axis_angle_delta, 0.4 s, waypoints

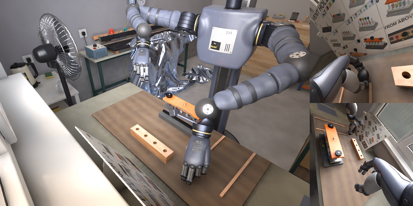R 443 -238 181, 0 1 -100, 87 50 0, 36, tips 15 21 125, 24 72 125, 6 72 125, -10 40 66, -22 40 59. L 706 144 46, 0 0 -100, -97 -26 0, 37, tips 15 -20 124, 24 -72 125, 6 -72 125, -10 -40 66, -22 -39 59. Base. Camera 1083 280 596, -67 -48 -57, -58 81 -1

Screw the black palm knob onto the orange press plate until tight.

right position: 0.0 0.0 0.0; gripper: 3.6; thumb: 0.0 0.0 0.0; index: 0.0 0.0 0.0; middle: 0.1 0.0 0.0; ring: 0.0 0.0 0.0; little: 0.0 0.0 0.0
left position: -1.2 -0.7 2.4; gripper: 1.9; thumb: 0.1 -1.6 -0.4; index: -0.1 0.9 -0.2; middle: 0.0 0.9 -0.3; ring: 0.0 0.0 -0.3; little: 0.1 0.0 -0.3
